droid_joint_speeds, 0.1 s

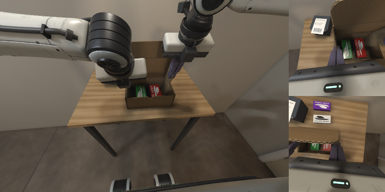R joints 123 40 -101 110 98 -85 72, 482 -159 150, 35 -1 -94, -6 -100 -2, 2. L joints 112 20 -93 117 73 -90 100, 475 29 126, 61 1 -79, 4 -100 2, 2. Torso joints 195. Base. Head -6 47. Camera 149 -8 384, 68 -7 -73, -10 -99 0

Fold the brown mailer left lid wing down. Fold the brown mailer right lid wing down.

[0.02, 0.15, -0.05, 0.51, -0.43, 0.17, 0.41, 1.00, -0.03, -0.07, -0.19, 0.32, -0.47, -0.08, 0.41, 1.00, 0.000, 0.000, 0.000, 0.00, 0.00, 0.00]
